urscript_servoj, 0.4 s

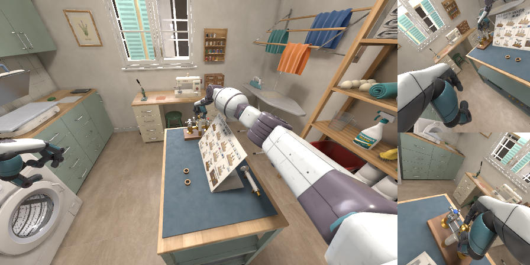R joints 84 19 -62 37 74 -57 -18, 989 -187 206, 0 -1 -100, 87 49 -1, 9, tips 24 37 133, 27 77 135, 9 55 79. L joints 100 96 -85 130 83 -60 19, 483 421 343, -1 0 -100, -95 30 1, 17, tips 24 -32 133, 25 -85 135, 8 -54 93. Torso joints 561. Base. Camera 124 -16 707, 79 -15 -59, -18 -98 0
servoj([1.4729, 0.3302, -1.0879, 0.6439, 1.2932, -0.9977, -0.3123]) # right
rq_move(236) # right
set_thumb([0.024, 0.037, 0.133]) # right
set_index([0.027, 0.077, 0.135]) # right
set_middle([0.009, 0.055, 0.079]) # right
servoj([1.7448, 1.6772, -1.4863, 2.2626, 1.4494, -1.0416, 0.3232]) # left
rq_move(219) # left
set_thumb([0.024, -0.032, 0.133]) # left
set_index([0.025, -0.085, 0.135]) # left
set_middle([0.008, -0.054, 0.093]) # left
set_torso([0.561])
set_base([0.000, 0.000, 0.0000])

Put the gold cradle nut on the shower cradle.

servoj([1.4597, 0.3482, -1.0875, 0.6752, 1.2888, -0.9960, -0.3001]) # right
rq_move(255) # right
set_thumb([0.024, 0.042, 0.130]) # right
set_index([0.027, 0.072, 0.133]) # right
rq_move(218) # left
set_thumb([0.024, -0.033, 0.133]) # left
set_middle([0.009, -0.054, 0.092]) # left
set_base([0.000, 0.000, -0.0001])
